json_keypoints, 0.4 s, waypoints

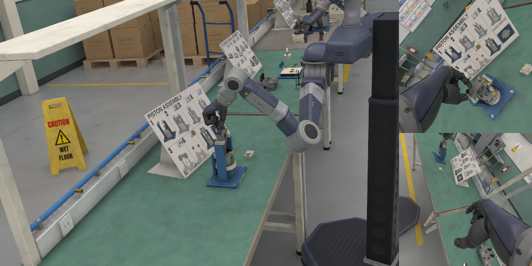R 342 -303 353, 0 0 -100, 50 87 0, 49, tips 15 3 125, 15 90 125, 6 44 74, -10 40 66, -22 39 60. L 323 542 219, 0 0 -100, -100 4 0, 0, tips 3 -36 125, 27 -58 126, 7 -45 69, -10 -41 62, -22 -41 56. Base. Camera -644 1756 874, 61 -69 -39, -78 -61 -13
{"right": {"points": [341.8, -303.0, 472.9, 325.2, -332.9, 352.9, 359.3, -273.3, 353.0], "thumb": [14.9, 3.4, 124.5], "index": [14.9, 90.4, 125.4], "middle": [6.4, 43.6, 74.0], "ring": [-10.1, 40.2, 65.9], "little": [-21.7, 39.2, 59.7]}, "left": {"points": [323.0, 541.9, 338.6, 312.7, 542.6, 218.6, 332.7, 541.8, 218.6], "thumb": [2.5, -36.5, 124.7], "index": [26.6, -58.0, 125.6], "middle": [6.8, -45.0, 69.5], "ring": [-9.6, -41.2, 61.8], "little": [-22.0, -40.8, 56.0]}, "base": [0.0, 0.0, 0.000]}

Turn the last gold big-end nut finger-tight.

{"right": {"points": [341.4, -303.2, 473.0, 324.6, -333.3, 353.0, 359.0, -273.3, 353.1], "thumb": [14.5, 3.4, 124.5], "index": [15.1, 90.9, 125.3], "middle": [6.4, 43.8, 73.7], "ring": [-10.1, 39.6, 65.2], "little": [-21.1, 39.4, 58.7]}, "left": {"points": [322.6, 541.7, 338.9, 309.9, 542.6, 218.9, 334.7, 541.6, 218.8], "thumb": [16.2, -34.8, 124.2], "index": [15.8, -60.1, 125.1], "middle": [6.8, -45.0, 68.7], "ring": [-9.6, -41.2, 61.4], "little": [-21.8, -40.8, 56.1]}, "base": [0.0, 0.1, 0.000]}
